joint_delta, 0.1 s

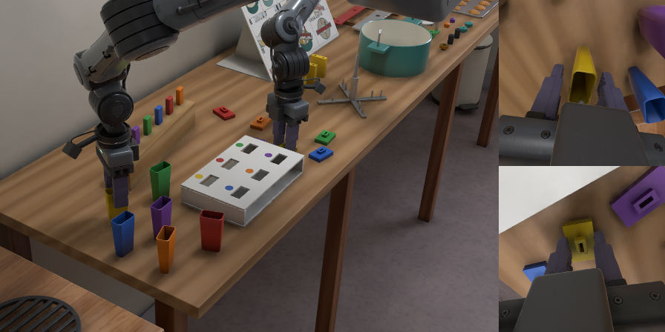R joints 53 29 -110 95 -53 -35 80, 293 -127 23, 0 0 -100, 94 -33 0, 30. L joints 65 45 -105 80 -55 -12 -2, 452 321 75, -1 0 -100, -81 59 1, 44. Torso joints 744. Base. Camera -379 1350 969, 39 -75 -53, -88 -48 4

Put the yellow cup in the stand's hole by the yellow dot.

R500501500502500499500470 L499504501504505500498478 B500500500
